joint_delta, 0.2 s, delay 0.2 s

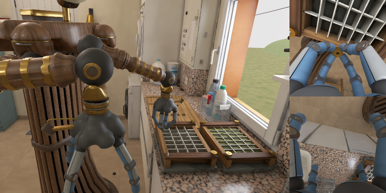R joints 74 95 -82 106 97 -96 -57, 615 -469 323, 0 0 -100, 0 100 0, 195, tips 0 -110 179, 109 0 179, 0 109 179, -109 0 179. L joints -64 103 109 120 -92 -67 132, 570 141 152, 0 0 -100, 99 10 0, 22, tips 0 21 178, 21 0 178, 0 -21 178, -21 0 178. Torso joints 431. Base. Camera 895 -788 697, -41 84 -35, 89 45 4

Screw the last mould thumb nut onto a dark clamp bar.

R500501501500501500500500r500500500 L464492499375460487665485t500491495i488500494m500513493r513500493 T499 B500500500
